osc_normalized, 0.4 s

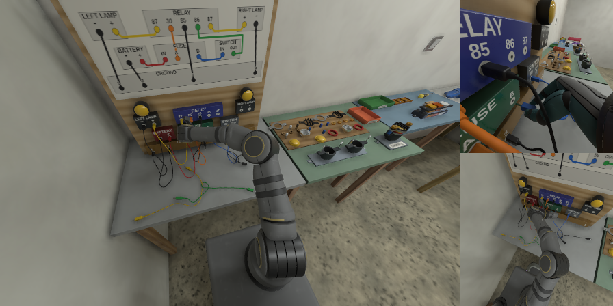R 636 79 132, 64 0 -77, 1 -100 1, 3, tips 14 26 104, 14 45 106, 5 38 53. Base. Head -15 48. Camera 16 139 669, 65 -17 -74, -26 -97 0

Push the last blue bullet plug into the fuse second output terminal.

[0.002, 0.001, -0.004, 0.000, 0.000, 0.000, 1.00, 0.000, -0.019, 0.006, 0.000, 0.019, 0.006, 0.000, -0.006, 0.013, 0.000, 0.000, 0.000, 0.000, 0.000]
